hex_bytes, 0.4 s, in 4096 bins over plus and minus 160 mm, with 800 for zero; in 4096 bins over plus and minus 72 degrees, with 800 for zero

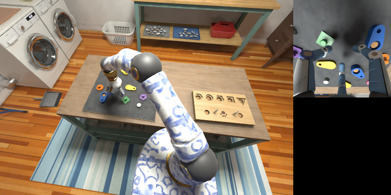R -197 707 473, 0 100 0, -78 0 63, 60, tips 0 -38 147, 33 19 147, -33 19 147. Base. Camera 777, 0 85 52, 100 0 0

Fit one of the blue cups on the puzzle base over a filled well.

A7EB68862801810786940800800800800800800800800800800800800
